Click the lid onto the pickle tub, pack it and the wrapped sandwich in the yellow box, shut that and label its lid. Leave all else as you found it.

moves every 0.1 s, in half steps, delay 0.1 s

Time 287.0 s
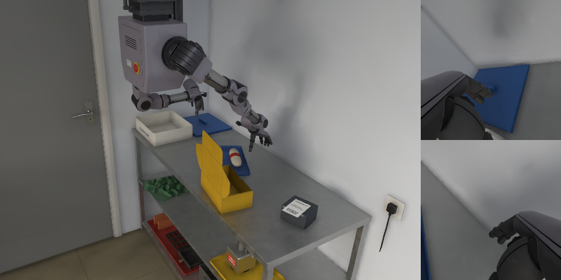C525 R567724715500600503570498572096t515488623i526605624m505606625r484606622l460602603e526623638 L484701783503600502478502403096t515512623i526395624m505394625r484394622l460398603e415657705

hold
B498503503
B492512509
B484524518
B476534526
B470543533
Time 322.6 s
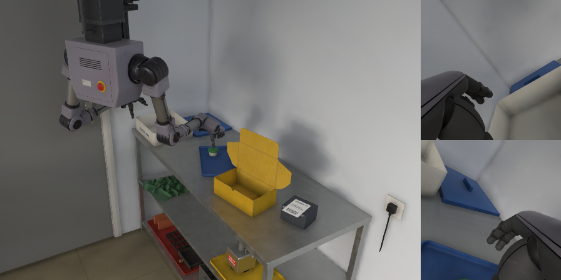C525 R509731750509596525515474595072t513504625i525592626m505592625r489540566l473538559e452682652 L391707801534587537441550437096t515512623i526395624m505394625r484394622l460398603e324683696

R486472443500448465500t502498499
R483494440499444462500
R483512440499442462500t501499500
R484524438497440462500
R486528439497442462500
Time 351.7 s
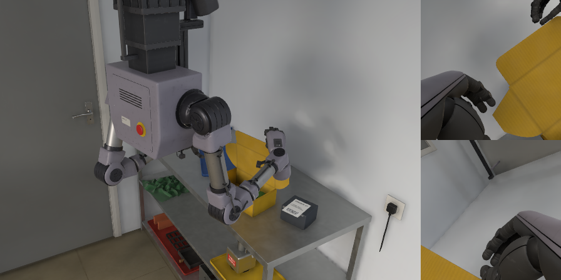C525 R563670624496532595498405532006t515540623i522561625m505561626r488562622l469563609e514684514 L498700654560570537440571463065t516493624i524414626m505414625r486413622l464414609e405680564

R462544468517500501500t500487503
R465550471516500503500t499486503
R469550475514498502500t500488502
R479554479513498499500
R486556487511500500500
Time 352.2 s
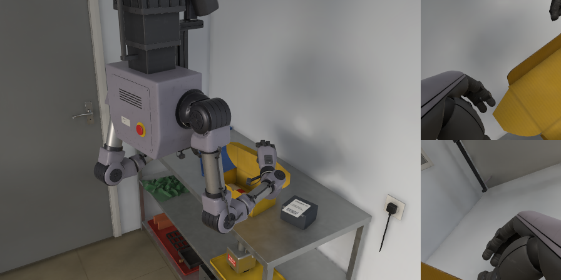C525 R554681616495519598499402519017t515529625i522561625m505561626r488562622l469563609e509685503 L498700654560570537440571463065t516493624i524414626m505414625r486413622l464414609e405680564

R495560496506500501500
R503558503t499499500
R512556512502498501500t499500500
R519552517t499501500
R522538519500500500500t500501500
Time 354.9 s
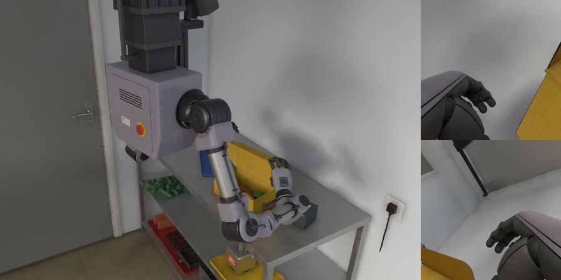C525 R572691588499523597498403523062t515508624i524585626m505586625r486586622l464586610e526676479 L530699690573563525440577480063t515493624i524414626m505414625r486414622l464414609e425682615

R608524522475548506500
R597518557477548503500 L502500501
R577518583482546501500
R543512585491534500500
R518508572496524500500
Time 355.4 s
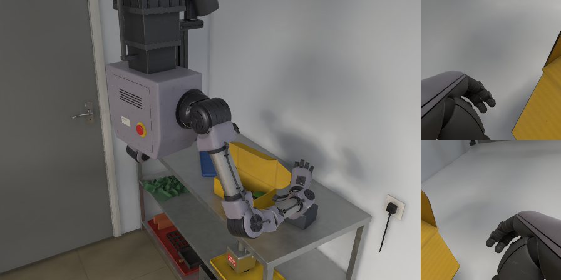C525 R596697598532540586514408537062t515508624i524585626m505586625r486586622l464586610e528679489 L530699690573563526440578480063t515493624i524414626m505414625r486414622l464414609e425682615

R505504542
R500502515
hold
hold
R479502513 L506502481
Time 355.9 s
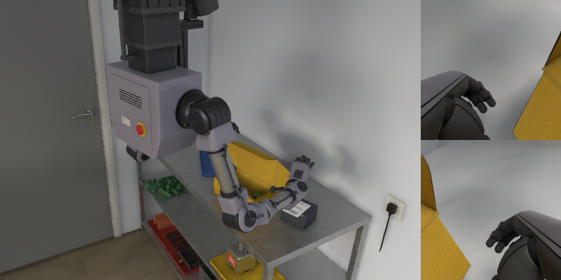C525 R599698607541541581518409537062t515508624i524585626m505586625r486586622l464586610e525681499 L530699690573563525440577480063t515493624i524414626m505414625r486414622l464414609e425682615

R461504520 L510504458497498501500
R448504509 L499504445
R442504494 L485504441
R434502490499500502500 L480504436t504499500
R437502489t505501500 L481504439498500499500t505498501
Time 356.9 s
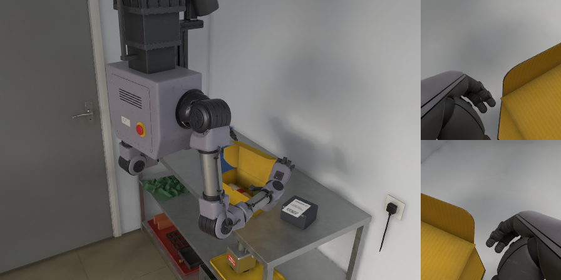C525 R577700607529543585533412534062t516508624i524585626m505586625r486586622l464586610e506684495 L526700668575564515442575467062t516492624i524414626m505414625r486414622l464414609e421686595

R506504505512484562500 L504502502445504495500
R505506509503482556500 L505504504448506499500t500500501
R503508512497482551500 L505506502453508501500
R505508513491482551500 L508508501453510503500
R504510515487480558500t500500501 L510510502447512505500
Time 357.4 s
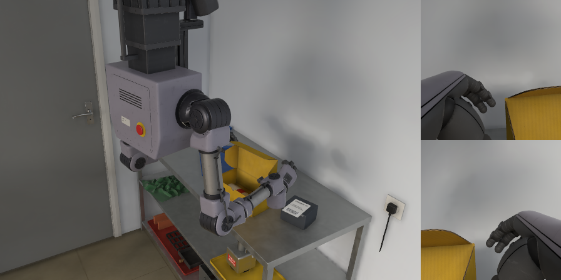C525 R577701609487543589572442539062t516508624i524585626m505586625r486586622l464586610e508685502 L527701667577560477442550435062t516492625i524414626m505414625r486414622l464414609e422684604

R502510521485474557500 L513510499447518507500
R496508529480462546500 L522508490451534511500t500501499
R485506528479456532500 L524506480463544510500
R477504518486462516500 L510502474483536503500
R463508499496474500500t500500499 L488508464503522497500
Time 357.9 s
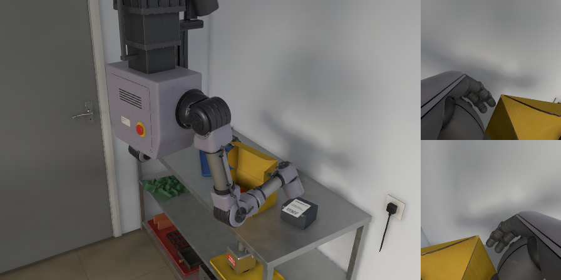C525 R574704614446543573573480566062t515508625i524585626m505586625r486586622l464586610e520683511 L531703663562547438424518438062t515492624i524414626m505414625r486414622l464414609e429681618

R455516478508488486500 L470516458519510491500
R456520471518496480500 L463518461528500486500
R459526469521498477500 L462524463532496483500
R463530470521500477500 L465530467532494483500t500499500
R467536470522500475500 L467536470534494482500
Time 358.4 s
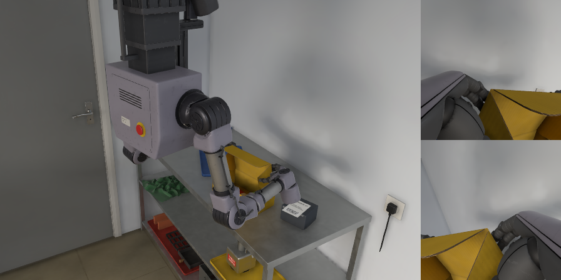C525 R563708609443544569561467572063t515508624i524586625m505586625r486586622l464586610e517684505 L524707653561553441421534449063t515493624i524414625m505414625r486414622l464414609e421683612

R470542474520500476500 L468540473532494482500
R475546478520500476500 L472546474533492480500t500499500
R480542482518500480500m500499500 L476544480529492484500
R488528488513500486500 L487526490515496491500
R495512496r500498499 L497506497t500499501
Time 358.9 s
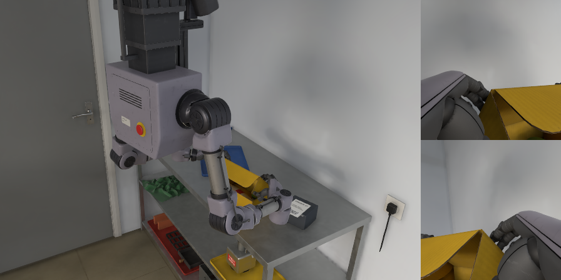C525 R556719603453541578550439562063t515508624i524585626m505587625r486588622l464586610e515684499 L516719647574557464433562459063t515492624i524414626m505414625r486414622l464414609e409684603

R500504500501500498500 L502498501500500500500
Rm500498500 L500500500
Rr500497500
Rt500501501 Lt501499500
hold
Rr500497500
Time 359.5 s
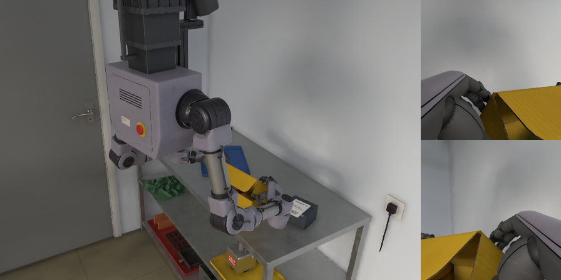C525 R556720603454541579548437561063t515508625i524585626m505586625r486587621l464586610e515684499 L516719647574557464433562460063t515492625i524414626m505414625r486414622l464414609e409684603

Rt500499500 L502500496
Rt500504500i500498500r500498500l501497500 Lt501499499
Rt500508500i500496500m500497500l501495500 L502500496
Rt501511499i500494500
Rt501507500i500497500
Ri500495500m500495500l501496500
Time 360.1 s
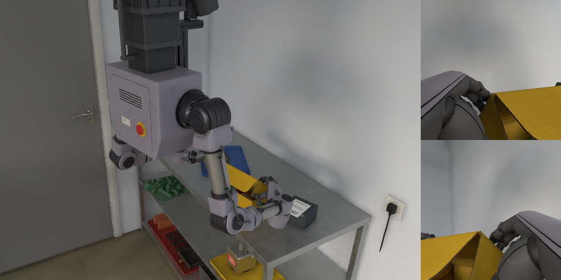C525 R556720603454541579548438561055t515514625i524583626m505585625r486587621l465581610e515684499 L517719646574557464433562460063t515492624i524414626m505414625r486414622l464414609e409684602

Rt500501500m500494500l501495500
Rl501495500
R502500496t500499500i500498500m500496500 L499498502t501499501m500499500
R524490480t500498500i500499500 L485488528t501503501i500496500m500496500r500496500l499498500
R555476461 L470474563t501508501i501493500m500493500r499493500l499495499
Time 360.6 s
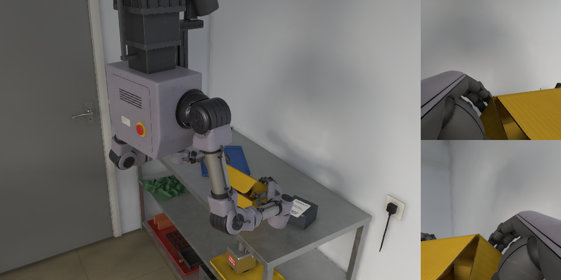C525 R556720602454541579549438561050t515515625i523579626m505582626r486585621l466575610e517683498 L516719647574557464433562460063t515492624i524414626m505414625r486414622l464413609e408683604

R563472458m500499500 L455458585508496501500t501510500i501492500m500493500r499492500l499494498
R548480467i500501500r500495500l499505500 L450444592518492504500t500506500m500495500
R523490482t500496500i500504500m500504500r500499500l498509500 L448434586527488508500t499501500r500498500
R510496493t500494500i501507500m500506500r500502500l498509500 L454424583536484512500
Rl499506500 L466416581544484515500
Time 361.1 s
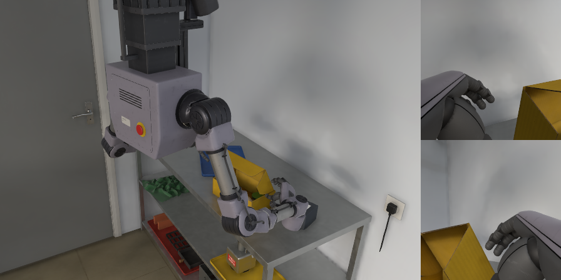C525 R568715594454541578549438561054t515512625i524581626m505582626r486583621l465582610e525680492 L504705670573565479433565465080t515501625i525406626m505406625r485406622l463409608e392674621

L479412581547486517500
L499412581540500514500
R500500500 L512410582530516511500
L511420577515528507500
L505434568501532503500
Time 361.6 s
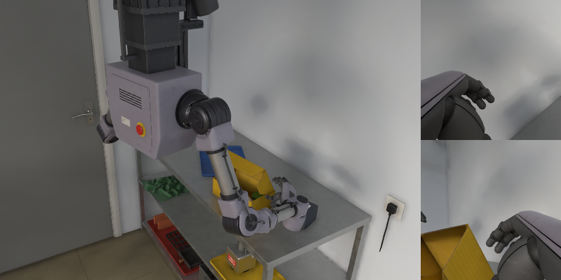C525 R568715594454541579549438561062t515508625i524586626m505586626r486586621l464586610e525680492 L501682693565576502424564489080t515501625i525406626m505406625r485406622l463409608e393663639

L499458541496522498500
L500482515
L500500500500502500500
hold
hold
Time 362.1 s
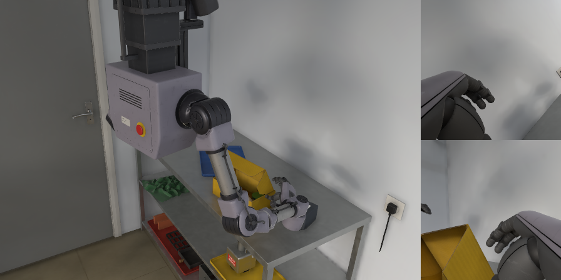C525 R568715593454541579549438561062t515508625i524586626m505586626r486586621l464586610e525680492 L501674700564576492424565499080t515501625i525406626m505406625r485406622l463409608e398659646

hold
hold
B500499500
B500494502
B500488506
B500480510
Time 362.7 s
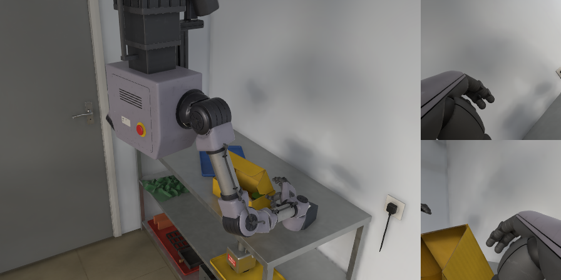C525 R569715593453541578549438561062t515508625i524586626m505586626r486586621l464586610e527680491 L501674699564576493424564499080t515501625i525406626m505406625r485406622l463409608e398659644

B499473513
B499467516
B500460519
B500454522
B500448525
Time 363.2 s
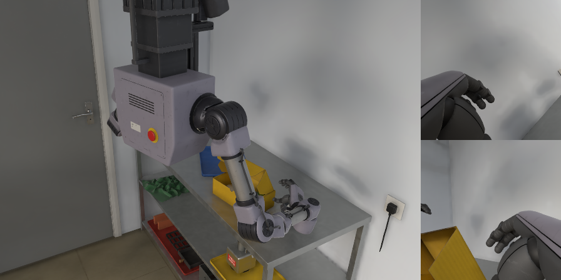C525 R578715587449541576545438564062t515508625i524586626m505586626r486586621l464586610e544680482 L504674689565576497424564494080t515501625i525406626m505406625r485406622l463409608e405659626

B500445527
B500441529
B500437531
B501434532
B501432533
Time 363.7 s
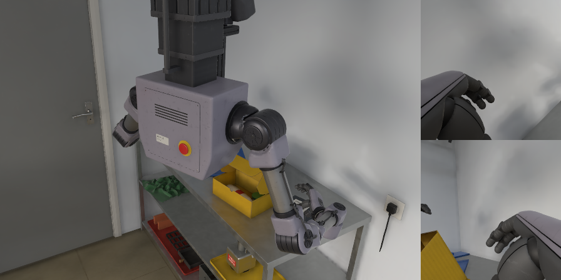C525 R595715578441541569537438569062t515508625i524586626m505586626r486586621l464586610e574680469 L511674671565576504425565486080t515501625i525406626m505406625r485406622l463409608e420659597

B501430534
B500429535
B500428535
B500430534
B501429535
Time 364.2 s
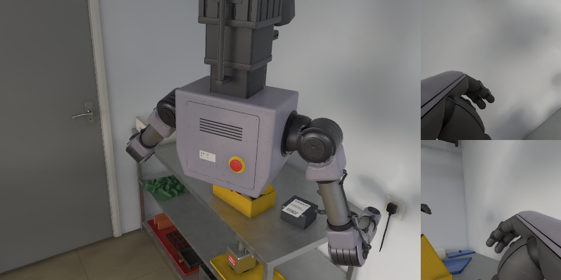C525 R615715570433541562529438573062t515508625i524586626m505586626r486586621l464586610e603680460 L520675652564576511427565477080t515501625i525406626m505406625r485406622l463409608e436659571

B501433533
B501436531
B500439529
B500443528
B500448526
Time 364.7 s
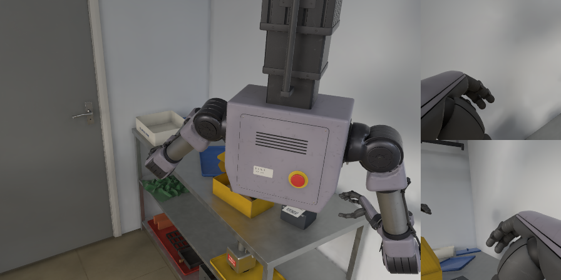C525 R637715564426541553520438576062t515508625i524586626m505586626r486586621l464586610e639680454 L532674634562576519431565468080t515501625i525406626m505406625r485406622l463409608e459659543

B500452523
B500458520
B499465517
B499472514
B500478511
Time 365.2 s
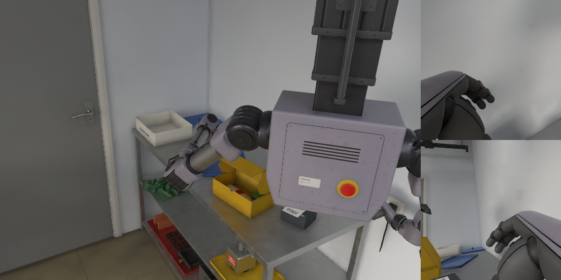C525 R653715562421541546513438577062t515508625i524586626m505586626r486586621l464586610e666680452 L542674622560576525434565462080t515501625i525406626m505406625r485406622l463409608e479659524

B500485508
B500492504
hold
hold
hold
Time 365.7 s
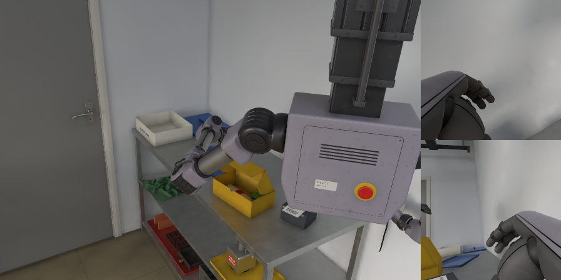C525 R656715562421541545511438577062t515508625i524586626m505586626r486586621l464586610e670680452 L545674620559576526434564461080t515501625i525406626m505406625r485406622l463409608e482659521

hold
L490536502500502500500
L480568506500504500500
L487566505500504500500
L497550503
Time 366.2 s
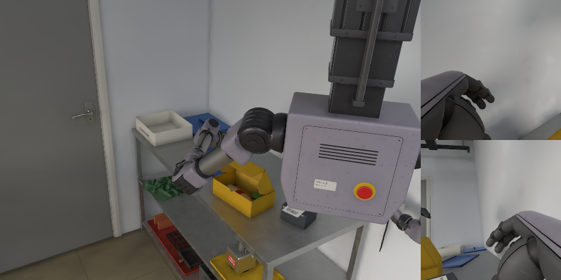C525 R656715562421541545511438577062t515508625i524586626m505586626r486586621l464586610e670680452 L542684621560576525434565462080t515501625i525406626m505406625r485406622l463409608e485661522

L501544503498500505500
L502548501493500510500
L504552502492500512500
L505552502493500515500t500500499
L507552503493500516500t500501499
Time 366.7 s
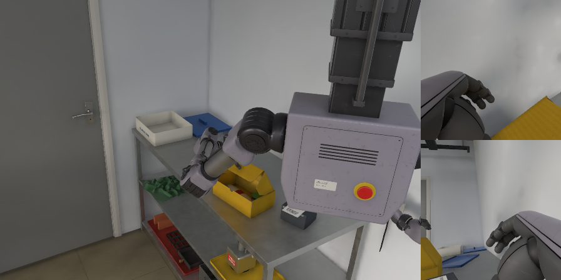C525 R656715562421541545511438577062t515508625i524586626m505586626r486586621l464586610e670680452 L542697621555581521429558460079t515500625i525406626m505406625r485406622l463409608e492665524

L508552506490500517500
L505552502490500517500
L501552498491500516500
L497554497491500516500
L497552497492500518500t500499500
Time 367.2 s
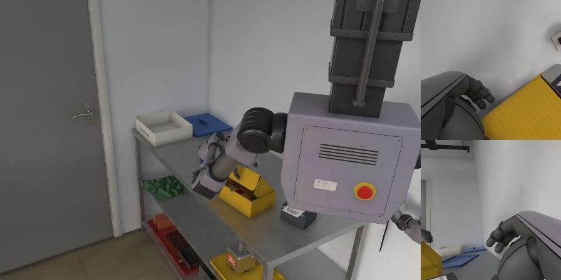C525 R656715562421541545511438577062t515508625i524586626m505586626r486586621l464586610e670680452 L543712621542590513421543455081t515502624i525406626m505406625r485406622l463409608e501668527

L499552497491500520500
L499548497489500519500t500498501
L499532497492500514500
Li500505501
Li500503500m500501500r500501500l500498499
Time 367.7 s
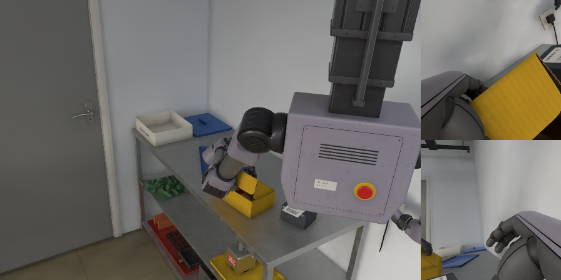C525 R656715562421541545511438577062t515508625i524586626m505586626r486586621l464586610e670680452 L542723620528596506416528453084t515502624i525403625m505404625r485406622l463409608e508669529

Lt500493501i500504501m500502500r500504500l500501500
L499502497499500502500t500492501i500505501
L495506496496500509500
L493510492493500516500i500506501m500503500
L493508492492500514500r500502500
